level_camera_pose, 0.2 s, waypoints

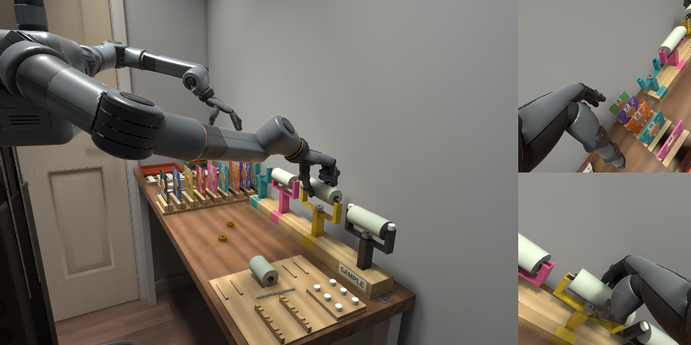R 170 298 851, 23 97 13, 86 -26 44, 38, tips 17 18 124, 26 72 125, 6 72 124, -13 42 57. L -134 224 1285, 0 100 0, -99 0 -16, 96, tips 17 13 122, 29 -106 123, 6 -107 125, -18 -107 121. Base. Camera 476, 0 29 96, 100 -2 0
R542575463523597513586474544038t500500500i500500500m500500500r500500500 L466556571500600500401500484096t500500500i500500500m500500500r500500500 B500500500

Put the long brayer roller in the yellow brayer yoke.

R543575463523597513586474544024t502520496i499490498m500490497r500499500
